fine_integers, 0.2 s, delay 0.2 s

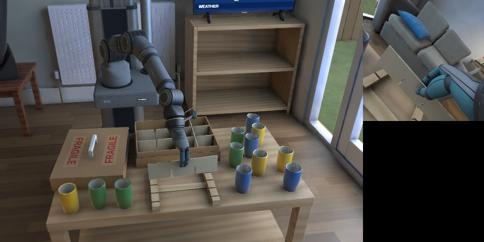R 674 229 591, 8 1 -100, 99 9 8, 0, tips 13 34 104, 17 45 105, 4 45 105. Base. Camera 1556 101 1256, -86 12 -49, 14 99 0
67417,22883,59054,20871,22772,879,0,1305,3435,10420,1724,4544,10525,353,4526,10519,0,0,0

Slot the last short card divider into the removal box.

62289,21722,61496,17715,25497,975,0,1460,4639,9962,1679,3742,10213,378,4056,10307,14,9,0
